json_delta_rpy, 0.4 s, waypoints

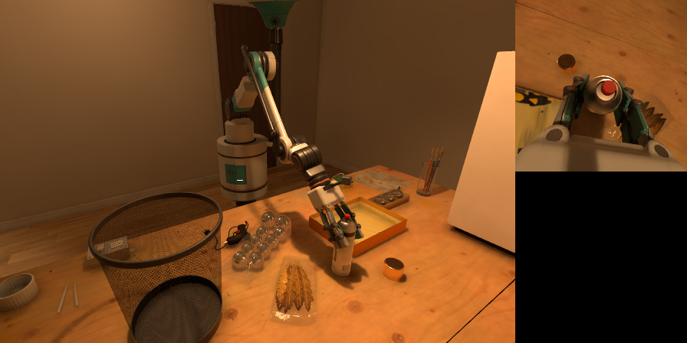R 732 567 128, 41 52 -75, 78 -62 0, 52. Camera 1367 499 578, -89 -26 -38, -27 96 -3

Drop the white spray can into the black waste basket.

{"arm": {"position": {"x": 0.4, "y": -0.1, "z": 22.9}, "rotation": {"roll": -0.1, "pitch": 0.1, "yaw": 0.0}, "grip": 0.35}}
